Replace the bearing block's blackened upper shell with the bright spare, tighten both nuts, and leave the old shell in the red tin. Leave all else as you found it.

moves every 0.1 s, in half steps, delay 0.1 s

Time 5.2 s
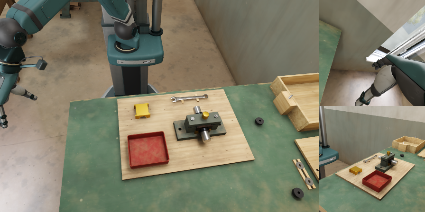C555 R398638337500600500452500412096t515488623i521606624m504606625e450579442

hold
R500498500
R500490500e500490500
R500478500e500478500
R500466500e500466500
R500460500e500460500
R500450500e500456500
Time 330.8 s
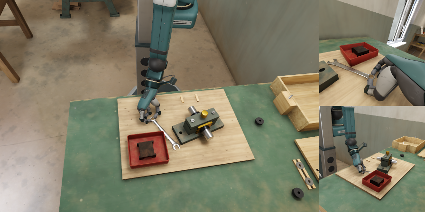C555 R506679354533584456422498437006t517531607i518561608m506544566e516553424

R500484500
R500478500
R500474500m500501499
R500468500
R502464498
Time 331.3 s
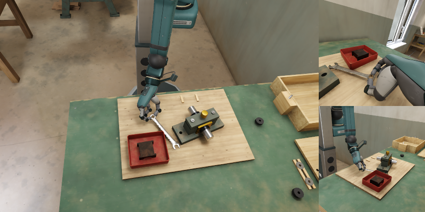C555 R506673354533584456422498437006t517531607i518561608m507544563e517550426

R503460496
R503460496500498500500
R503462496
R505466497
R502474498
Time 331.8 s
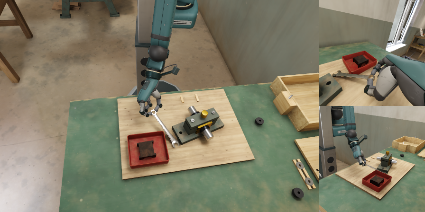C555 R506664354533584456423498436007t517531607i518561608m506545563e518543432

hold
hold
hold
R507486497496498501500
R509472495491498503500
R511462494490498502500
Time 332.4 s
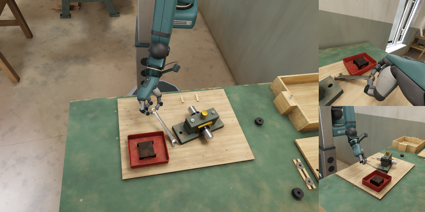C555 R507660353533583456423497436007t517531607i518561608m506545563e519540434

R513458494491498503500
R516454490491496503500
R518452489492496501500
R520450485494496501500
R523450483498494500500
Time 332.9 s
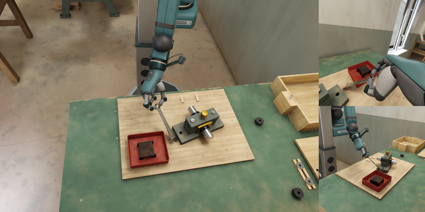C555 R510649351533580450425490435007t517531607i518561608m506545563e522535439

R522452485502494502500
R520454489504492503500
R515462496507492505500
R512472502509490507500
R511480508509490509500
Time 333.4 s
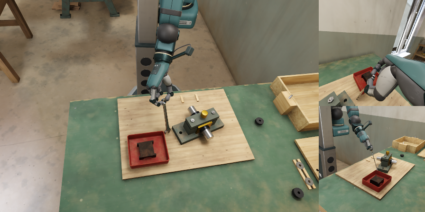C555 R515638348534582454429489430007t517531607i518561608m506545563e526529446

R508486511507490509500
R508492517507490509500
R505494519509490509500
R505496521509492507500
R505498521507492507500
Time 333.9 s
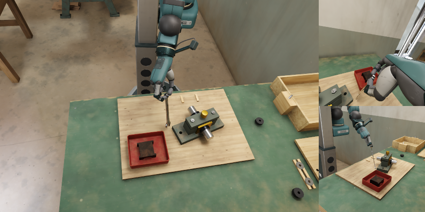C555 R517635352530588462436489424007t517531607i518561608m506545563e527526451

R507500521507490509500
R507500521509490509500
R507498521509490507500
R505498521507490507500
R505500521507490509500
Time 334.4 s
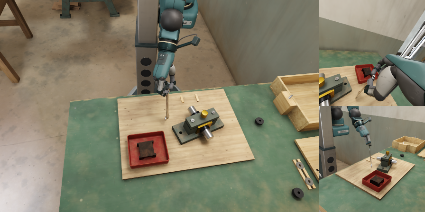C555 R518635358526592471444490418007t517531607i518561608m506545563e528524455

R507500521507490509500
R507498521507490507500
R509500522507490507500
R509500522507488509500
R509500522505488509500
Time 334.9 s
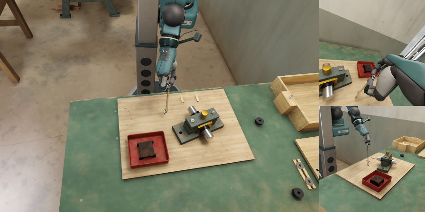C555 R519635364521595478452491413007t517531607i518561608m506545563e529522459

R511500522505488509500
R511500522505488507500
R511500522505488507500
R513502524505488509500
R513502524505488509500
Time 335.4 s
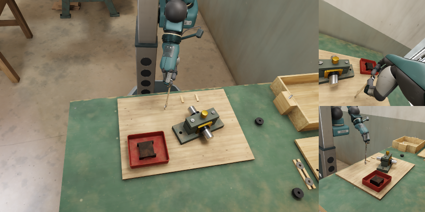C555 R521635369515598484462491408007t517531607i518561608m506545563e530520462

R513500522505488509500
R513500522505488509500
R513500522505486509500
R513500522505486509500
R511502522505488507500
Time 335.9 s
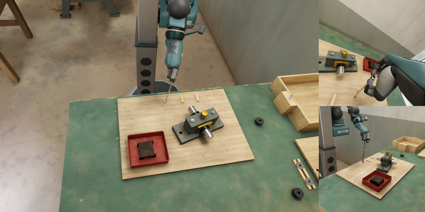C555 R524635376509599490473492404007t517531607i518561608m506545563e531519466

R509502518503490507500
R508500513503492505500
R507500509502494502500
hold
R500500500
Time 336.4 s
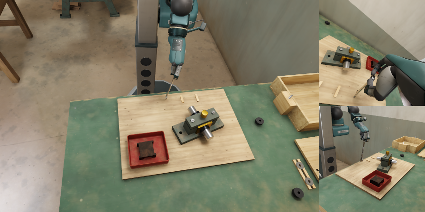C555 R526636380504600493482494402007t517531607i518561608m506545563e532518469

R498498500500500500500
R500500500
R504504501500496502500
R506508501501490506500
R508512501503488509500
R510512501503486509500
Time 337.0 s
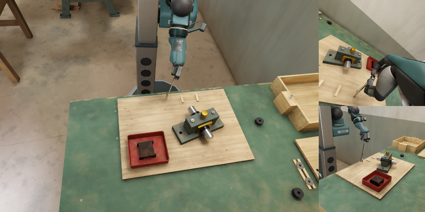C555 R527637380502600493485494401007t517531607i518561608m506545563e532518468

R514514502503486509500
R518514503503486509500
R524516504501484506500
R534516505501484506500
R541518508501484504500
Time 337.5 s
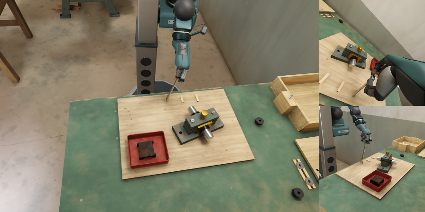C555 R530640381496600495498495400007t517532607i518561608m506545563e533519465

R545522509500488500500
R549526507500490498500
R549526507501490496500
R547526507501492496500
R545526509501494496500
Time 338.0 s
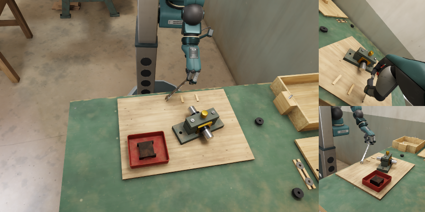C555 R541645382495600495509495401007t517531607i518561608m506545563e536520462

R545530507501494494500
R544532507501496494500
R542534506501498494500
R538534506501498494500
R536536505501498494500
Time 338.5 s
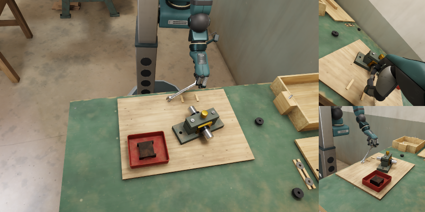C555 R552653384499600496513496401007t517531607i518561608m506545563e540524455

R534538505501498494500
R532540505501500494500
R528542504501500494500
R526544504499500494500
R524546504
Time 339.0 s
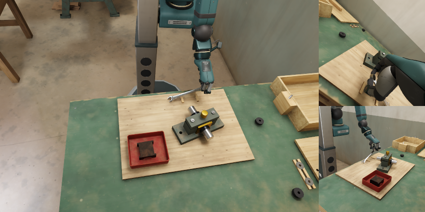C555 R560663385504600497514496401006t517532606i518560608m506545563e544529445

R521546505501500496500
R519546505501500496500
R516542504
R512534504500500498500
R506520503
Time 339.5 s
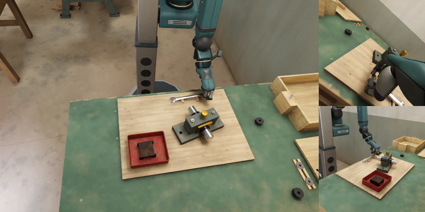C555 R565675386507600497514496401005t517532606i518560608m506545563e549538435

hold
hold
Rt502507498i501493497
Rt501505498i501495497
Rt500502499i500498499
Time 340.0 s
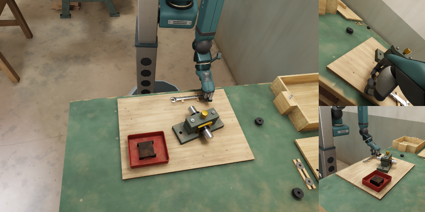C555 R565678387508600497514496401004t517533606i518559607m506545563e549540433

Rt500499500i500501500
Rt499496500i499503500
Rt499494500i499505500
Rt499493501i499508500m500499505
Rt500495500i499506500m500498507
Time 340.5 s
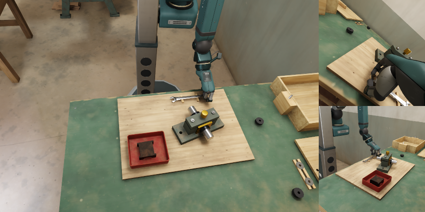C555 R565678387508600497514496401009t517529606i518562608m506545563e549540433

Rt501499500i500503500m500498508
Rm500500506
Rm500501504
Rt500501500m500501503
hold
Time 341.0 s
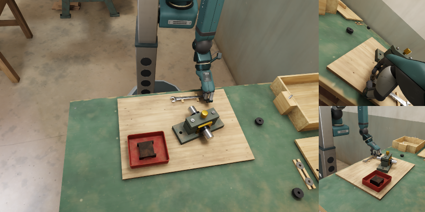C555 R565678387508600497514496401015t517526607i517568608m506543572e549540433

hold
R500482500
R500462500
R490446500498502500500
R477440503494502501500
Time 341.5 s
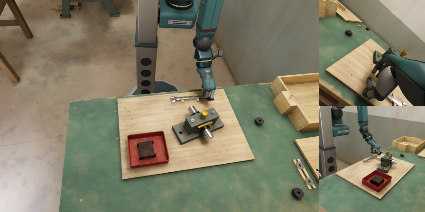C555 R565673387508600497514496401015t517526607i517568608m506544574e549537436

R457446502490504502500
R441456503485506504500
R435468502483508506500
R439474503485508506500
R449480502487506506500
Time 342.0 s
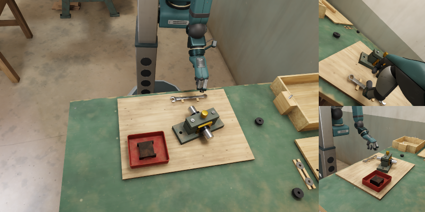C555 R553661387505599485509484402015t517526607i517568608m506544574e542529446

R459484502489506504500
R473492502
hold
hold
hold
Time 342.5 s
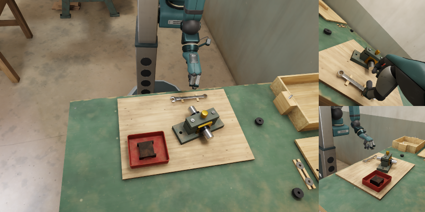C555 R546658387502598479506479402015t517526607i517568608m506544574e538527448

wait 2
Rt500498504i499504506m500500504
Rt501488513i499515515m499505523
Rt500474517i501529516m498528544
Rt500469513i503532509m497551545
Rt498474505i505522502m497551528
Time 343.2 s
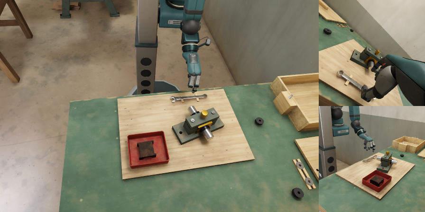C555 R546658387502598479506479402048t518509622i517590624m504555608e538527448

Rm501533510
Rt498493498m501520500
hold
Rt499504501i500497501m500498499
R500504498502500500500t499516501i500488501m500489500
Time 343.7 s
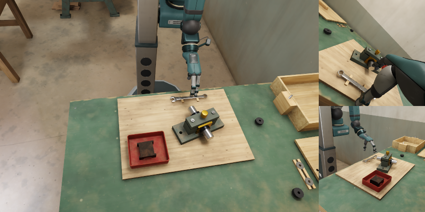C555 R546658387502598479506479402096t516489623i521606624m504605625e538527448

R501506496m500488500
R501510496504500501500t500512500i500488500m500488500
R501510496504500501500t500510500i500490500m500488500
R501510496504500501500t500513500i500488500m500488500
R501508496504500501500t500513500i500489500m500488500
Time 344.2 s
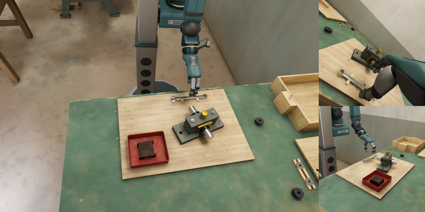C555 R546660386501598482506482402064t515508625i521588626m504586625e538528446

R500508498506500501500t500511500i500489500m500488500
R500510498t500509500i500488500m500489500
R501510496504500501500t500503499i500496499m500498499
R501510496504500501500t500499500i500497500m500498500
R501508496504500501500t500504499i500496499m500498499
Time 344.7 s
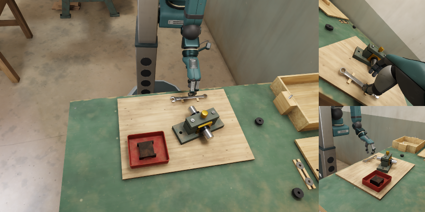C555 R546663385501599486507486401036t515522624i521573625m504573625e538530444

R501508496504500501500t501515497i500488498m500493499
R499510496504500501500t500501500i500499500m500499500
R498510498506500501500t501509498i500495499m500497499
R500510498t500494502i500504501m500502501
R501508496504500499500t500496501
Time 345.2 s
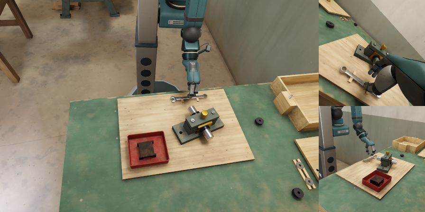C555 R546665385500599490507490401024t516529623i521567624m504569624e538531443

R501510496504500499500
R501508496504500501500
R500506498
R500502500502500500500
hold
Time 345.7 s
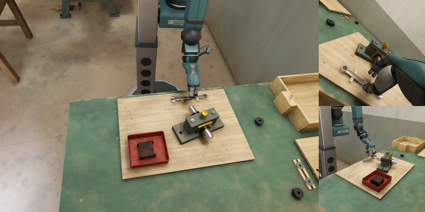C555 R546667384500600493507493400031t515524624i521569625m504570625e539532441

hold
R500508500504500501500
R500518498508500501500
R500524498510500501500
R500528498508500499500
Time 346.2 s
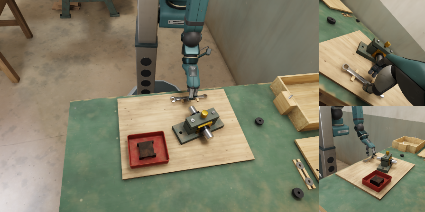C555 R546670384500600497507497400031t515524624i521569625m504570625e539533440

R500526500
R500522500502500500500
hold
R500504500
hold
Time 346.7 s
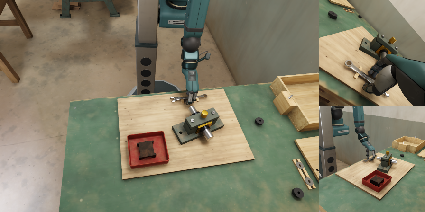C555 R546675384500600500507500400031t515524624i521569625m504570625e539537435

hold
Rt500505500i500496500m500495500
hold
Rm500495500
Rt500505500i500496500m500495500
Rt500505500i500496500m500495500
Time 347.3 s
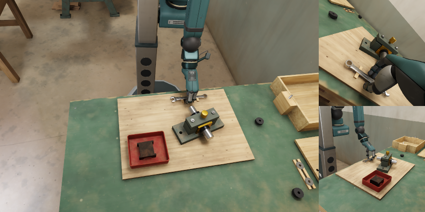C555 R546675384500600500507500400024t515527624i521566625m504565625e539537435

Rt500505500i500496500m500495500
Rt500506500i500496500m500495500
Rt500506500i500496500m500495500
Rt500506500i500496501m500495500
Rt500507499i500496500m500499499
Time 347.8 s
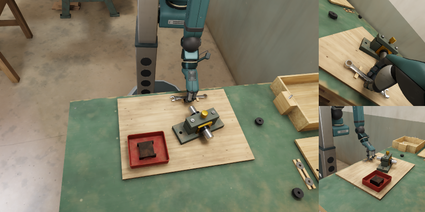C555 R546674384500600500507500400014t515531625i521560625m504559626e539537435

Rt500503499i500495500m500500499
Ri500493500
Rt500509498i500496499m500497499
Rt501518495i499492496m500494498
Rt503526491i499489493m501492497
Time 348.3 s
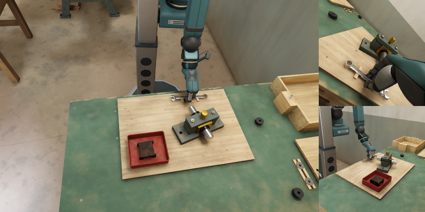C555 R546674384500600500507500400011t515531625i521555627m504558625e539537435

Rt503525491i499487494
hold
Rm500492497
hold
Ri499486494
